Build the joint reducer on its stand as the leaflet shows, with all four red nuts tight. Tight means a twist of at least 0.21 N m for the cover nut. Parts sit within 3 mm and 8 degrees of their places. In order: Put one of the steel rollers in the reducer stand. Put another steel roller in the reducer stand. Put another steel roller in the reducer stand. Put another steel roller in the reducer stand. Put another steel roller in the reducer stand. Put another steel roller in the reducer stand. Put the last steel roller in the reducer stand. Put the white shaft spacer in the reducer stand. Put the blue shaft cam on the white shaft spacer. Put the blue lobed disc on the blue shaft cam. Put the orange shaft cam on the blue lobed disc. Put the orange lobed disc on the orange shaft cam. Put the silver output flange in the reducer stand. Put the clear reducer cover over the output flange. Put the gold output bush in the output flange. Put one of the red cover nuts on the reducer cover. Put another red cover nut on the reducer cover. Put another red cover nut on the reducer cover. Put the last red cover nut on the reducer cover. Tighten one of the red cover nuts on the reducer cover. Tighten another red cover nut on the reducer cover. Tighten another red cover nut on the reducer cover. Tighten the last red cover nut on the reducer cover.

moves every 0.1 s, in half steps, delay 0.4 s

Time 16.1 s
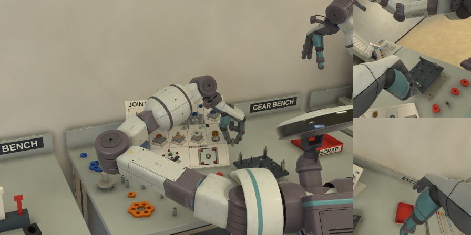C523 R635625695501600501486499599119t521487652i530630654m506630655e715650639 L564698664504600499400504499000t521456653i524427655m509445580e456677602

L533550505e521524521
L510540503501504498500
L498520499
L498510499
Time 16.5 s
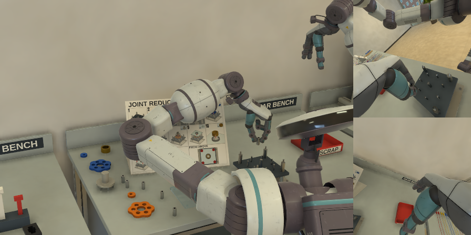C523 R636625695500600501486499599119t521487652i530630654m506630655e715650639 L587701667503600499402503518000t521456653i524427655m509445580e471678618

L500502500
hold
L500502500
hold
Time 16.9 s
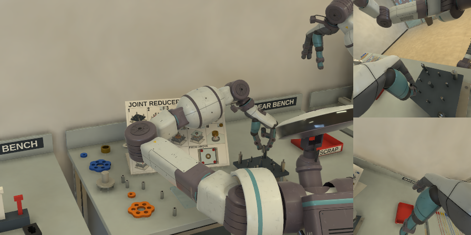C523 R635625695501600501486499599119t521487652i530630654m506630655e715650639 L589708668504600499402505521000t521456653i524427655m509445580e471681619

hold
hold
L496506500501500498500
L493514501500500496500
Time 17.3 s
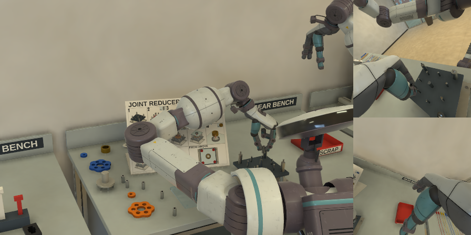C523 R635625695500600501486499599119t521487652i530630654m506630655e715650639 L590708668504600499402505521000t521456653i524427655m509445580e471681619

L493514501500500496500
L497508501
L500504500
L503504499
L503506499
